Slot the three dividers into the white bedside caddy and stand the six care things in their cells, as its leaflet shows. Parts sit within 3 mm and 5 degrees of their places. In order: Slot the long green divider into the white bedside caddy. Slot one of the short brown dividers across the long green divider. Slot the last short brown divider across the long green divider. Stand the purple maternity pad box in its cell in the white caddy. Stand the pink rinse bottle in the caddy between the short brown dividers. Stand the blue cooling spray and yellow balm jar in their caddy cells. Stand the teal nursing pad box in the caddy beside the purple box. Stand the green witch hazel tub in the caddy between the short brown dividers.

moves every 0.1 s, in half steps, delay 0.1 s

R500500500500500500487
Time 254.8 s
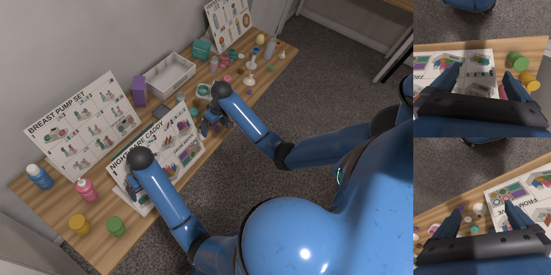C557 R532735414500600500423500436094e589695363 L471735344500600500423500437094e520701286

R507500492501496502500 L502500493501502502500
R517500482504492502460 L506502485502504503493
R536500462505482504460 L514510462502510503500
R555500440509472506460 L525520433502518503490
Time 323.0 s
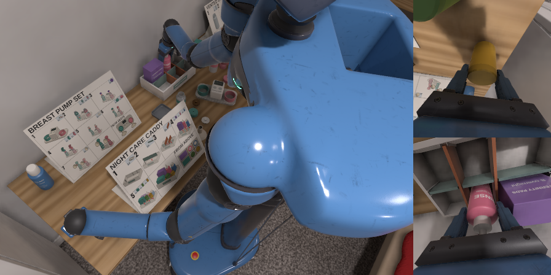C557 R470759543483598512441500419061e512682465 L406768323467591524441501419058e504702304

hold
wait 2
R500490500 L500488500
R500474500 L500474500
R500450498 L502448500
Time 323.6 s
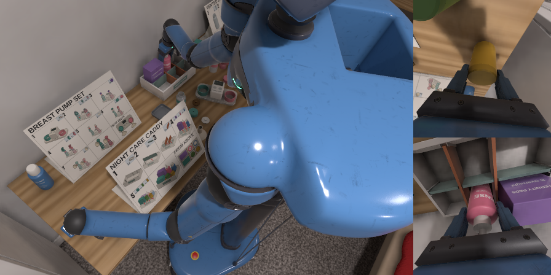C557 R470758543483598512441500419061e512682465 L406767323467591524441501419057e504702304

R501428494 L504422502
R498414482 L507406505
R494410469500498500507 L511400509502500502500
R490424448500496502500 L514398516
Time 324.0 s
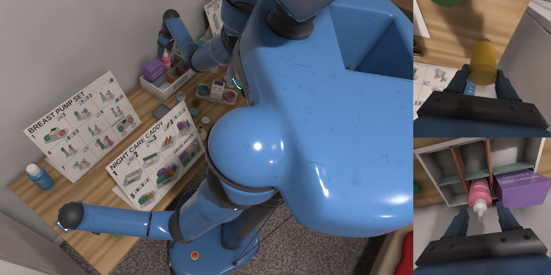C557 R469743541483598513441500419061e513685461 L407752323467591524441500419057e506702304

R485442430502496502516 L518398520502502502500
R481466413502496502500 L521400527501502504500
R480488405500496502519 L526404532503500504500
R480506401499496504500 L535410541505500505500
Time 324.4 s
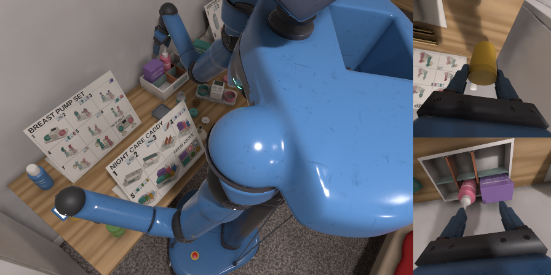C557 R466730527481597514444501417077e515692450 L411730328465590525441500419057e507702305

R481514399501496504500 L540414547505500507500
R481520399500496502500 L548422554505500507500
R480524401500494502500 L553428559505500507500
R480524405501494504500 L555434561505502509500
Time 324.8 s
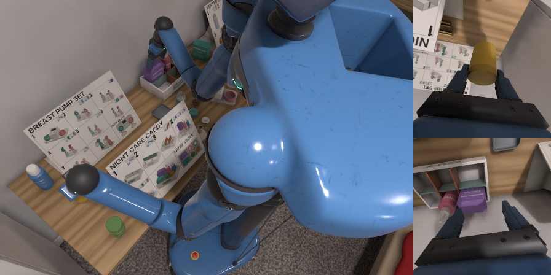C557 R462732504479597514446501416083e519699435 L419711338460587528441499419057e509702307

R483520413 L556438564505502509500
R488514436500498502500 L556440564507500509500
R491510461 L551446561507500509500
R496506481500498502500 L539460545
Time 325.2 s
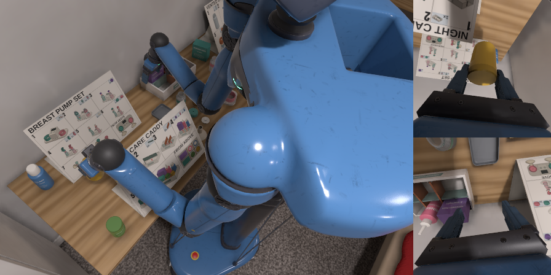C557 R458736486477596515448501414083e525703423 L432697351455583531441498419057e512703309

L525474529502500502500
R500500500 L510486515502500502500
hold
hold
